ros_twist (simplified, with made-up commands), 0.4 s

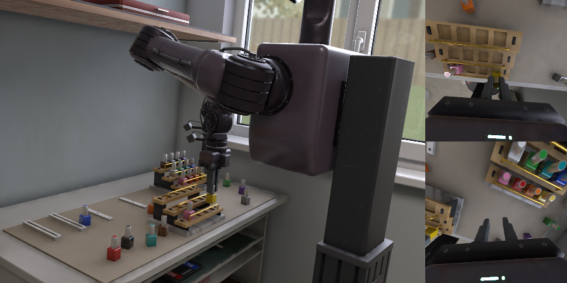R 506 -189 118, 0 0 -100, 58 -81 0, 29. L 363 -50 109, 0 0 -100, 16 -99 0, 13. Base. Camera -401 857 470, 64 -75 -18, -74 -66 9

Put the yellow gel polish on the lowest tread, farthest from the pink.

right_twist: {linear: {x: 0.000, y: 0.000, z: 0.000}, angular: {x: 0.00, y: 0.00, z: 0.00}}
right_gripper: {position: 0.029}
left_twist: {linear: {x: 0.001, y: 0.003, z: -0.028}, angular: {x: -0.02, y: 0.00, z: -0.02}}
left_gripper: {position: 0.009}
cmd_vel: {linear: {x: 0.000, y: 0.000}, angular: {z: 0.000}}
